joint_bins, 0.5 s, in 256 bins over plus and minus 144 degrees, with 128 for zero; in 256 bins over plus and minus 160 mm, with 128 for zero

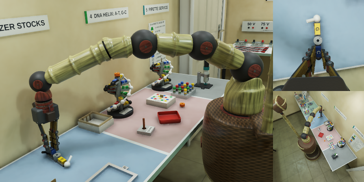R joints -21 62 12 38 3 67 -133, 809 312 52, 1 5 -100, 46 89 5, 17. Torso joints 164. Base. Camera 231 1060 603, 24 -90 -35, -97 -24 -5

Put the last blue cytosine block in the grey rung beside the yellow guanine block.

128 129 128 128 128 127 128 23 128 128 128 128
